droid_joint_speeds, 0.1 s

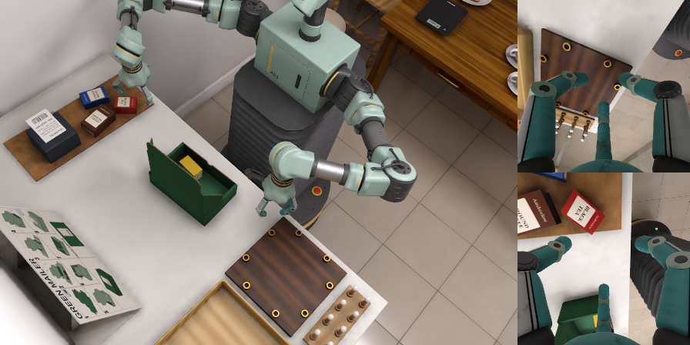R joints 99 56 -88 105 150 -136 -43, 441 -335 149, -13 -11 -99, -81 59 5, 92, tips 0 -54 147, 47 27 147, -47 27 147. L joints 116 52 -103 113 -113 111 -105, 454 270 190, 8 3 -100, -62 -78 -8, 47, tips 0 31 146, 27 -16 147, -27 -16 147. Torso joints 262. Base. Camera 1044 561 1489, -43 -26 -86, -68 73 11

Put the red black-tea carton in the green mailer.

[-0.43, 0.22, 0.20, -0.19, -0.44, 0.11, -1.14, 0.35, 0.000, 0.000, 0.000, 0.000, 0.000, 0.000, 0.000, 0.000, 0.000, 0.00, 0.00, 0.00, -0.01, 0.00, 0.00, 0.00, 0.67, 0.000, 0.000, 0.000, 0.000, 0.000, 0.000, 0.000, 0.000, 0.000, -0.001, 0.000, 0.000, 0.00]
